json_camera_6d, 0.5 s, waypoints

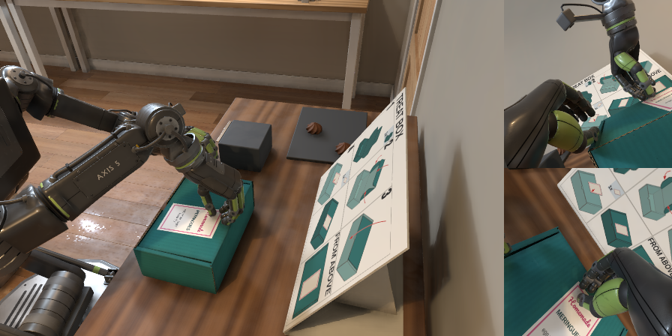R -65 84 774, -10 81 57, 99 3 12, 5, tips 15 35 124, 21 54 124, 4 57 125, -12 59 122, -27 61 109. L -104 -3 873, 78 62 -2, -46 59 66, 16, tips 16 -33 124, 21 -64 126, 4 -64 125, -13 -65 121, -28 -66 109. Base. Camera 636, -5 -78 -62
{"right": {"position": [-0.065, 0.084, 0.774], "rotation": [-0.079, -0.582, 0.810, 0.992, 0.034, 0.121], "gripper": 0.005, "thumb": [0.015, 0.035, 0.124], "index": [0.021, 0.054, 0.124], "middle": [0.004, 0.057, 0.125], "ring": [-0.012, 0.059, 0.122], "little": [-0.027, 0.061, 0.109]}, "left": {"position": [-0.104, -0.003, 0.873], "rotation": [-0.423, 0.508, -0.750, -0.458, 0.595, 0.661], "gripper": 0.016, "thumb": [0.016, -0.033, 0.124], "index": [0.021, -0.064, 0.126], "middle": [0.004, -0.064, 0.125], "ring": [-0.013, -0.065, 0.121], "little": [-0.028, -0.066, 0.109]}, "base": [0.000, 0.000, 0.000]}

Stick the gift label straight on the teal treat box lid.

{"right": {"position": [-0.086, 0.086, 0.778], "rotation": [-0.078, -0.578, 0.812, 0.991, 0.040, 0.124], "gripper": 0.008, "thumb": [0.015, 0.035, 0.124], "index": [0.021, 0.058, 0.125], "middle": [0.004, 0.058, 0.126], "ring": [-0.012, 0.058, 0.122], "little": [-0.027, 0.061, 0.110]}, "left": {"position": [-0.103, 0.004, 0.878], "rotation": [-0.421, 0.509, -0.751, -0.466, 0.589, 0.660], "gripper": 0.038, "thumb": [0.012, -0.010, 0.126], "index": [0.021, -0.064, 0.126], "middle": [0.004, -0.063, 0.126], "ring": [-0.013, -0.064, 0.121], "little": [-0.028, -0.066, 0.109]}, "base": [0.000, 0.000, 0.000]}
